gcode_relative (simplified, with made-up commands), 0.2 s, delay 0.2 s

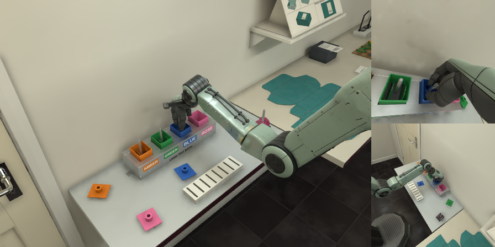R 728 -65 104, 3 4 -100, 87 -50 1, 18, tips 20 38 148, 31 75 150, 8 75 150, -13 48 80. Base. Camera 34 570 843, 57 -54 -62, -71 -70 -4

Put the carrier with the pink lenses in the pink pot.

G91 G1 X-1.0 Y-0.9 Z39.3 A0.0 B0.0 C0.0 S17.9
